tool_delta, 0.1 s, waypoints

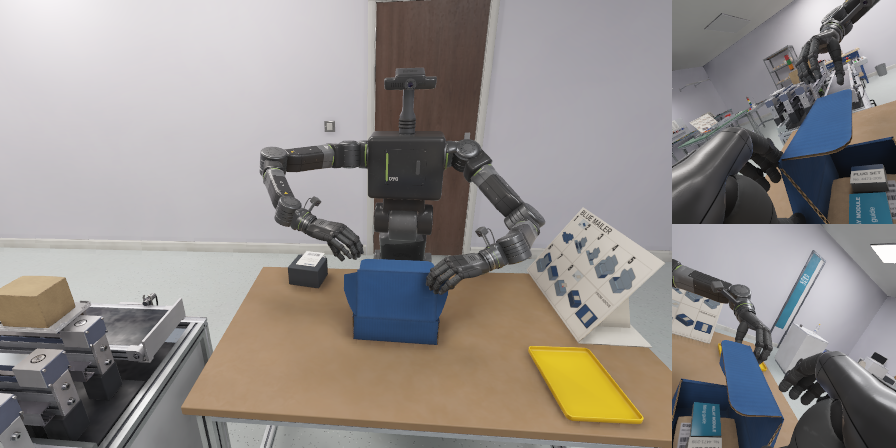R 27 480 954, 52 85 -13, 68 -50 -54, 58, tips 15 10 125, 21 84 125, 4 83 125, -12 84 122, -28 86 109. L 266 546 879, -55 84 7, 81 50 32, 40, tips 15 -18 124, 21 -74 125, 4 -73 125, -12 -69 122, -28 -71 109. Base. Camera 727, -1 37 93, 100 3 0

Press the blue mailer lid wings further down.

R441503524501501500501t500500500i500500500m500500500r500500500l500500500 L500501500500501500499t500499500i500500500m500500500r500500500l500499500 B500500500
